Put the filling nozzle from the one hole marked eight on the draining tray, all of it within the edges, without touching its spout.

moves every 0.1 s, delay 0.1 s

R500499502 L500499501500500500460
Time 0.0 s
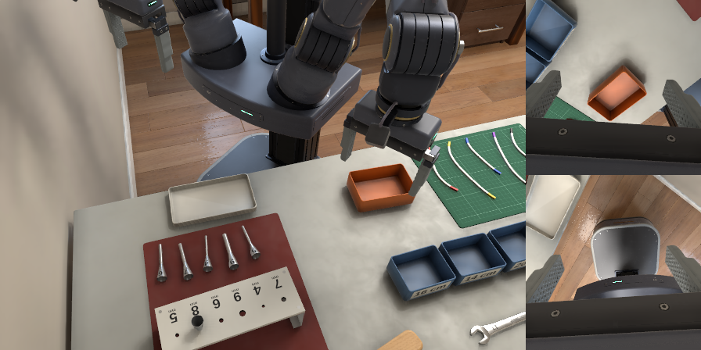C549 R443610411500600500421500561110e430562488 L542631360500600501421499561110e551558437

L492500497498498501460
L480502491495494501460
L468503485492491502460
R499500501 L461503480489489502460
L457503478488488503465
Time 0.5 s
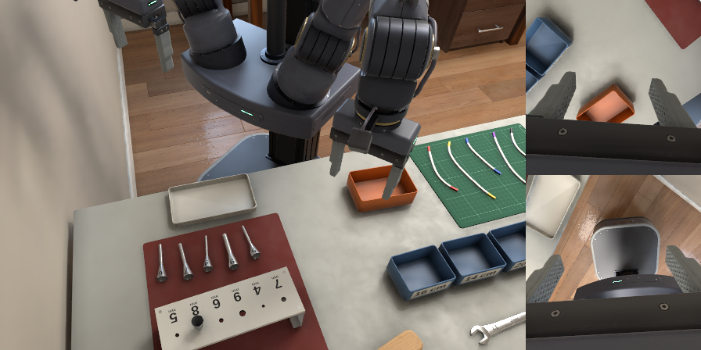C549 R443610411500600500421500561110e430562488 L532632355498600492415502553071e550558436

L453504478488487503500
L454504479488487503500
L455504480487488503500
L455504480487488504500
L456504480488487504500
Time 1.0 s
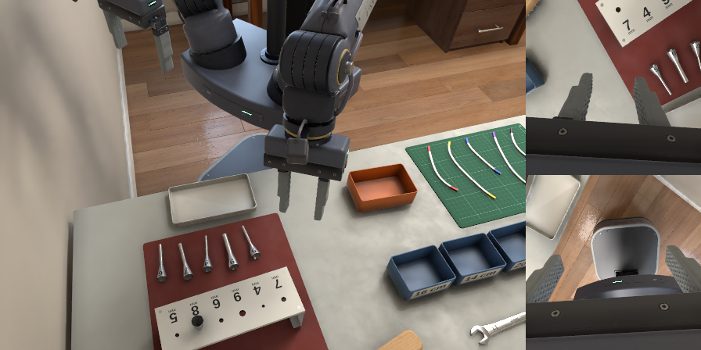C549 R443610411500600500421500561110e430562488 L508635343498595469405507530043e545559430

L456505478488487503500
L456506478488487503500
L457507477487487503500
L460509476487487503500
L463512474488488503500
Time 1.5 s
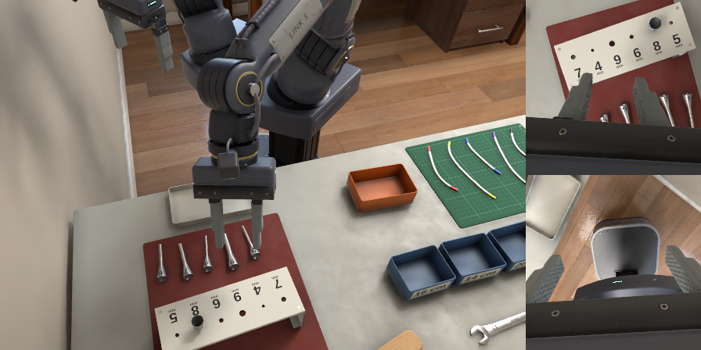C549 R443610411500600500421500561110e430562488 L485639330503586449400506505043e530563420

L466515471488488503500
L473515472489489503500
L483513478491491502500
L492508487494494501500
L498503495
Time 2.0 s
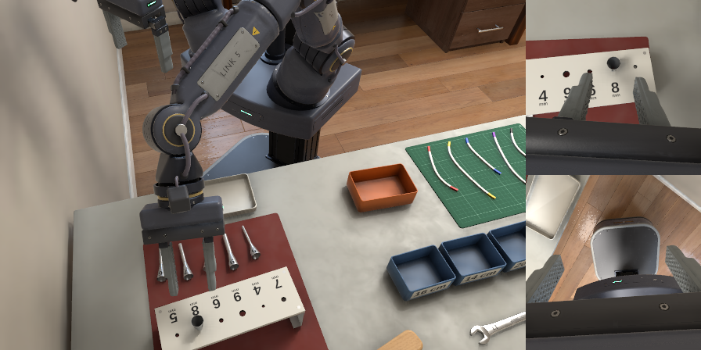C549 R443610411500600500421500561110e430562488 L470647317511576436401501484043e510571413

hold
hold
hold
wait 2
L501498502
hold
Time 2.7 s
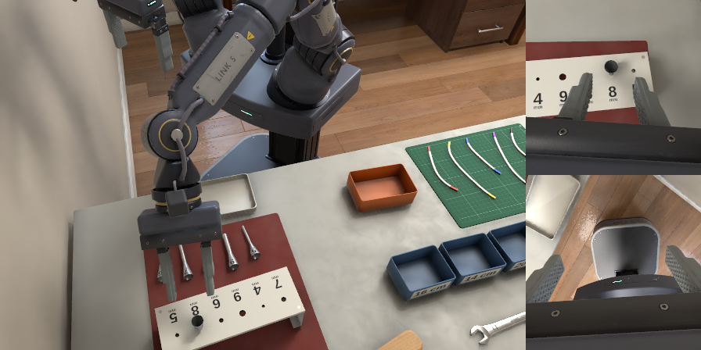C549 R443610411500600500421500561110e430562488 L470647316511575435401500483043e508573412

hold
L500498501
hold
L501501500500500500492
L503508494
L505515488
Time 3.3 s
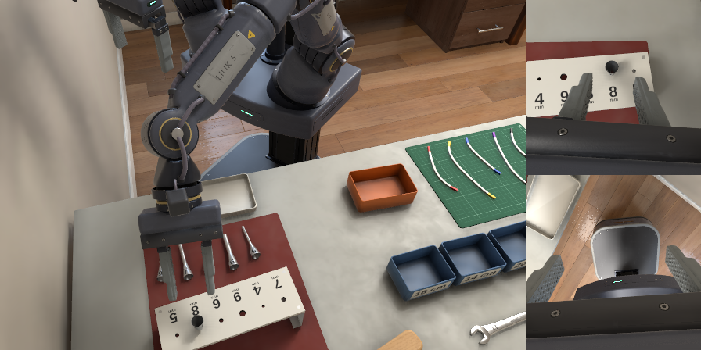C549 R443610411500600500421500561110e430562488 L471647316511575435401500483043e508572412

L504515487
L502512490
L501508494
L501505496
L501502498
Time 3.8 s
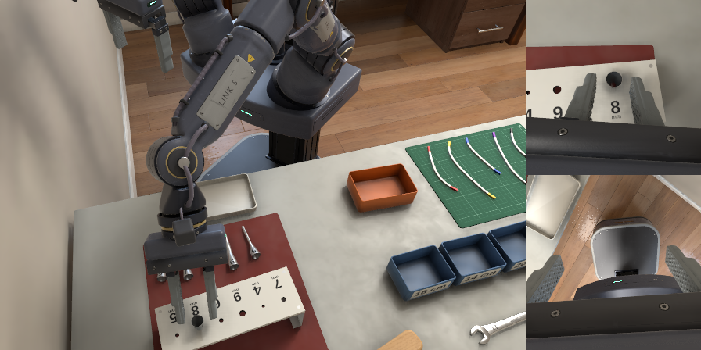C549 R443610411500600500421500561110e430562488 L472654310511575435401500483035e506578407

hold
hold
L500499502500500501464
hold
L500499501
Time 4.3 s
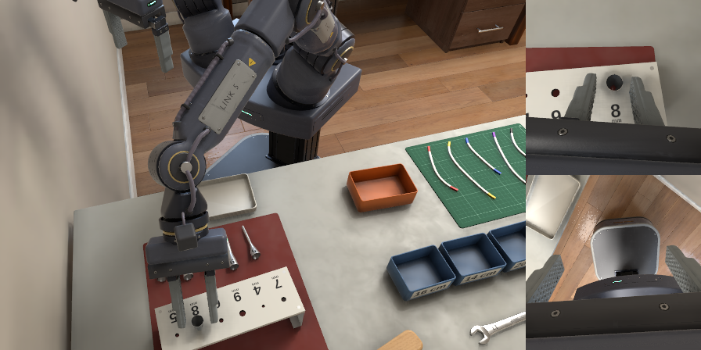C549 R443610411500600500421500561110e430562488 L472655309510576435401499483035e506578407

hold
hold
hold
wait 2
L502499502499500506500
L503499502498500510500
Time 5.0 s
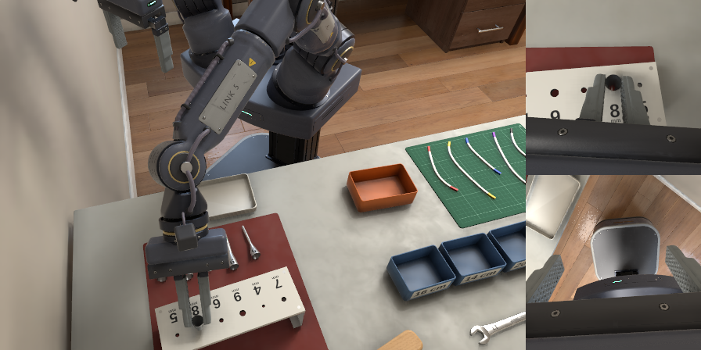C549 R443610411500600500421500561110e430562488 L472655309510576435401499483016e506578407

L501495502500500502500
L499492501502500492500
L498493501501500492500
hold
hold
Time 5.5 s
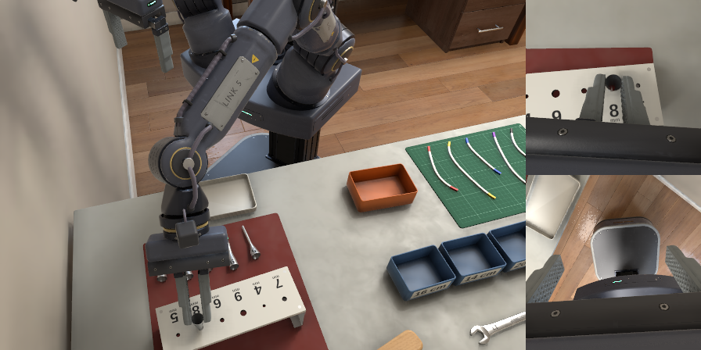C549 R443610411500600500421500561110e430562488 L472653309510576436401499484016e507577407

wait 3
L499499501
hold
L499499501
hold
hold
L499492501
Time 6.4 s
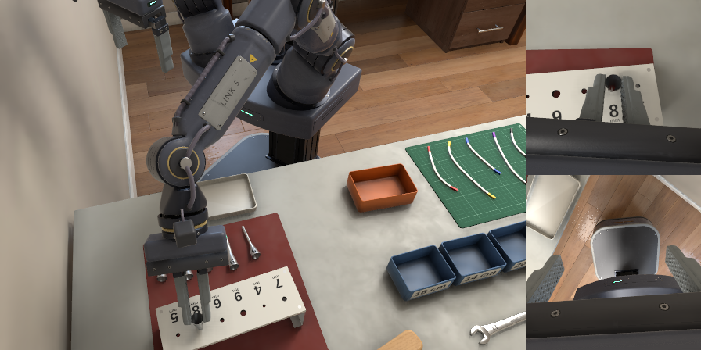C549 R443610411500600500421500561110e430562488 L472653309511575435401500484016e507577407

L499484501
L500478501
L500477501500500500500
L500475502
L500474503501499501500
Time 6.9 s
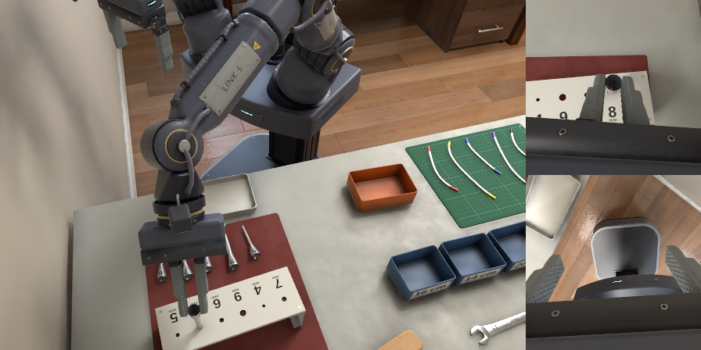C549 R443610411500600500421500561110e430562488 L472644309510576435401500484016e508575408

L501476509503497504500
L501479516506494507500
L500483524509491510500
L501489529511490511500
L501494531511490511500
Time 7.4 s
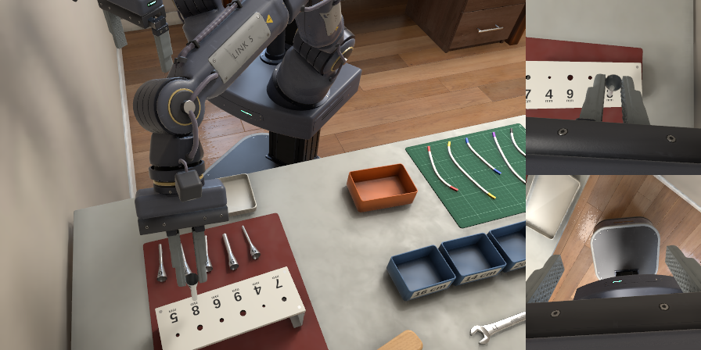C549 R443610411500600500421500561110e430562488 L472633317507583445404490473016e513571412

L501497531511489512500
L500499531511489512500e516493505
L501501531511489512500
L501503531511489512500
L500504531511490512500
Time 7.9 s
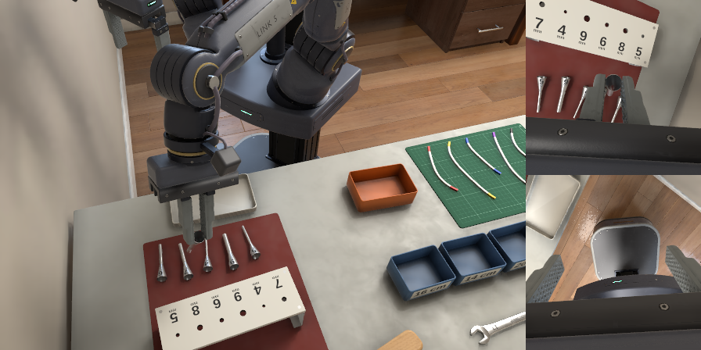C549 R443610411500600500421500561110e430562488 L473633333497593463416478451016e521566416

L500505531511490512500
L501507531511490512500
L501508530511490512500
L500508529511490512500
L500509529511489512500
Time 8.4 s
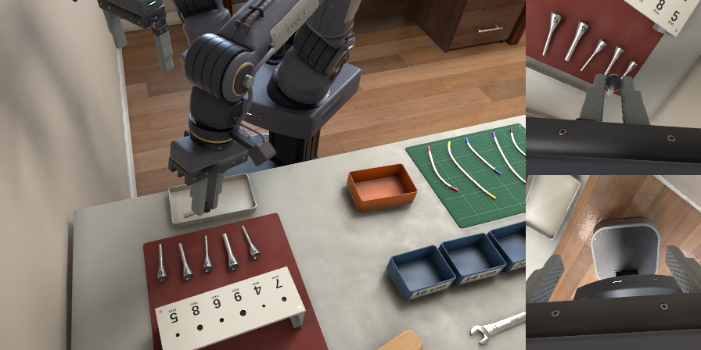C549 R443610411500600500421500561110e430562488 L473637349481596480432472432016e530562421

L501511529511489512500
L501512528511490512500
L500513527511490512500
L500514526511490512500
L500516526511490512500
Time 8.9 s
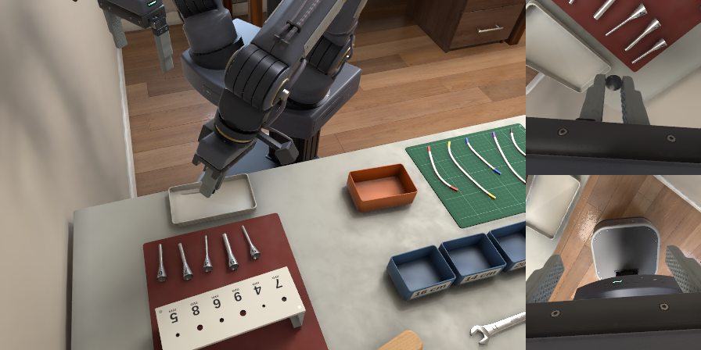C549 R443610411500600500421500561110e430562488 L473644363462592494454476415016e538560425

L501517525511489512500
L501518524511489512500
L501519522511490512500
L500521520511490512500
L500524518511490512500
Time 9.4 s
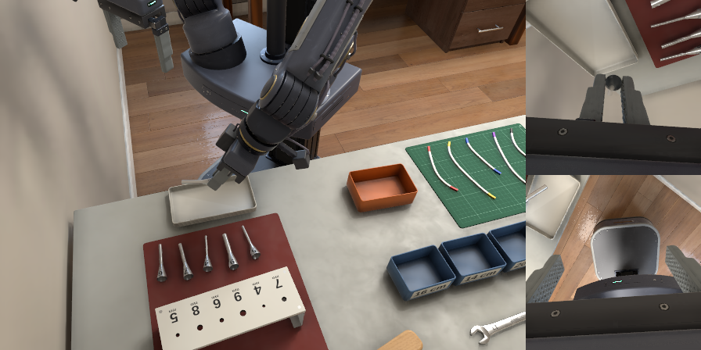C549 R443610411500600500421500561110e430562488 L473654376443582503477487404016e544560427

L500524516510490512500
L501523513508491510500
L501520510506493507500
L500512506504496504500
hold
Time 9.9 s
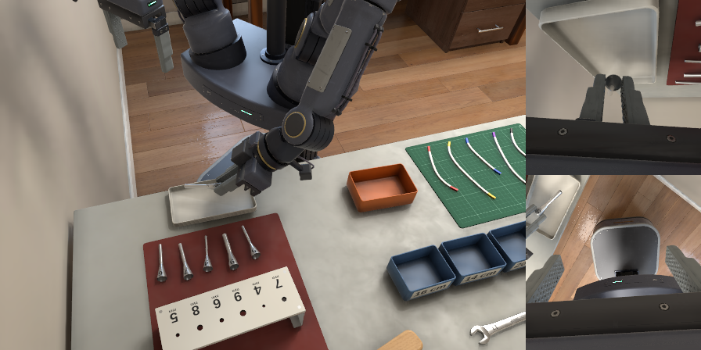C549 R443610411500600500421500561110e430562488 L473666382429570504494500400016e547564420

hold
L500499501
L500501501
L500508501
L500515501500501500500
L500515501
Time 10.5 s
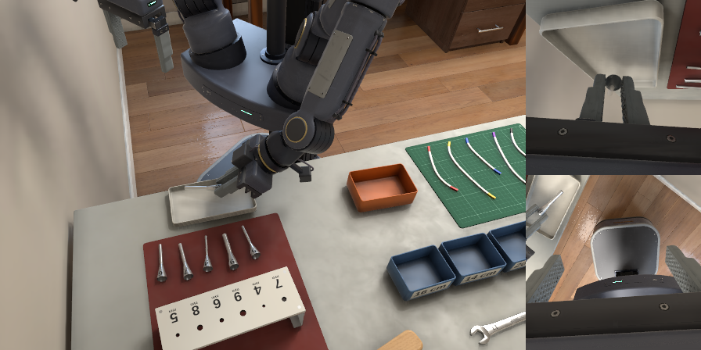C549 R443610411500600500421500561110e430562488 L473668382428570504494500400016e547566418

L500511501
L500507501
L500505501
hold
hold
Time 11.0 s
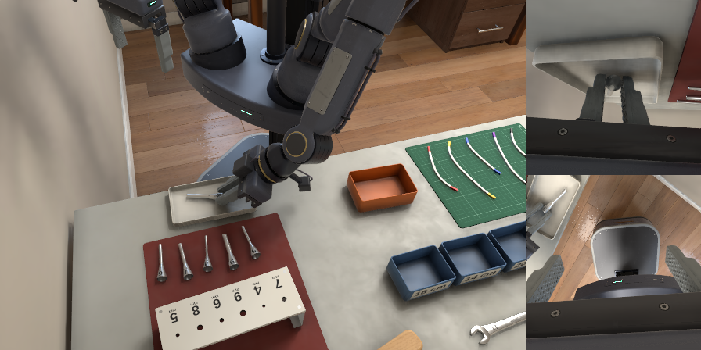C549 R443610411500600500421500561110e430562488 L473674382428570505493500400016e546569413

L500500501499500499515
hold
hold
L500500501500500500500
hold
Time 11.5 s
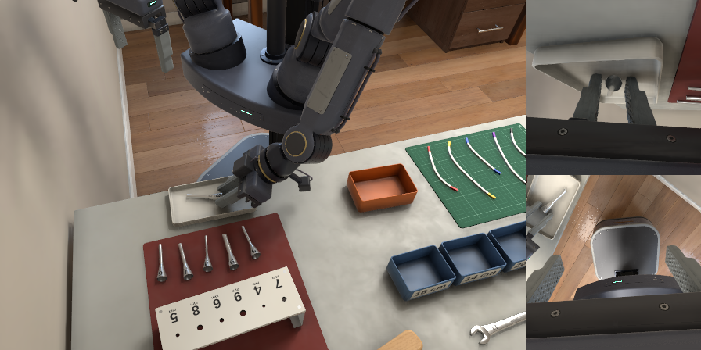C549 R443610411500600500421500561110e430562488 L473674382429570505493500400031e546569413

hold
L500498501
L500492501
L500483501
L500472502
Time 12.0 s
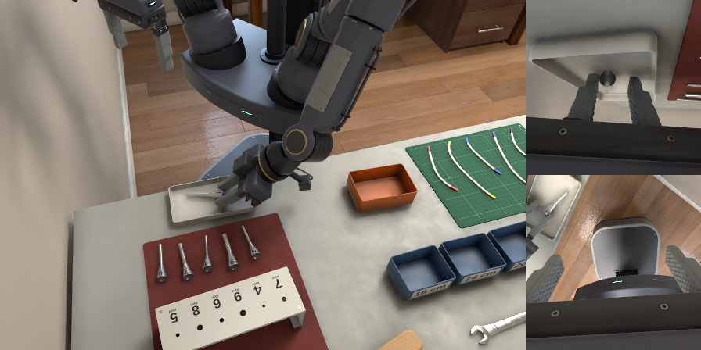C549 R443610411500600500421500561110e430562488 L473672382429570505493500400031e546569414

L499463501500500500528
L499458501
L500457502
L500463501
L500471501
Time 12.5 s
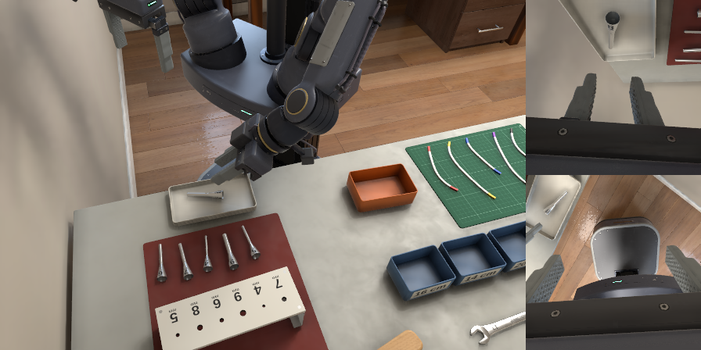C549 R443610411500600500421500561110e430562488 L473652382429570505493500400043e548561428

L499485501
hold
hold
hold
hold
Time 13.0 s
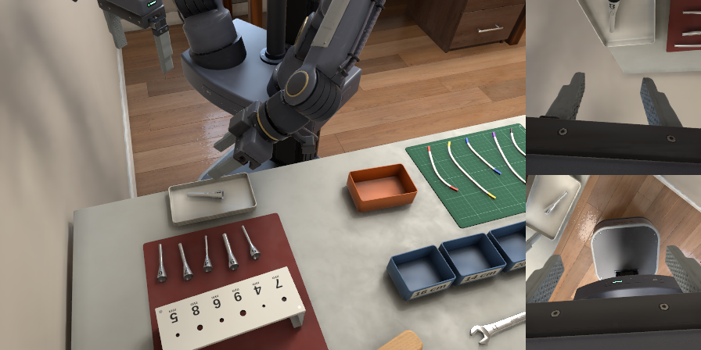C549 R443610411500600500421500561110e430562488 L473647382429570505493500400059e549559432

hold
hold
hold
hold
hold
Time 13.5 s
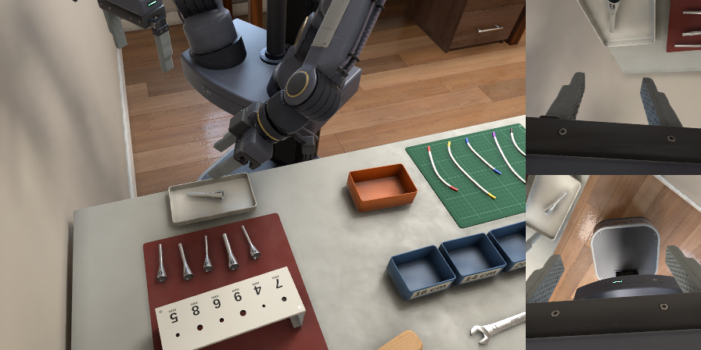C549 R443610411500600500421500561110e430562488 L473647382429570505493500400059e549559432

done
